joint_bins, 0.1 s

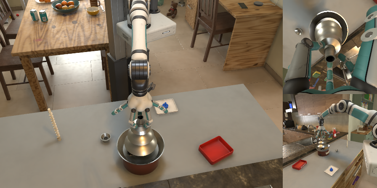R joints 31 56 53 0 68 -2, 688 -373 290, 6 -3 -100, 88 -48 7, 53, tips 0 -35 146, 112 -36 129, 20 28 146, -20 28 146, -113 -37 129. Torso joints 839. Base. Camera 1313 -745 1096, -64 38 -67, 52 85 0

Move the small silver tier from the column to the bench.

128 128 129 128 127 128 77 128 127 128 128 128 128 128 128 128 128 128 128 128 128 128 128 128 128 128
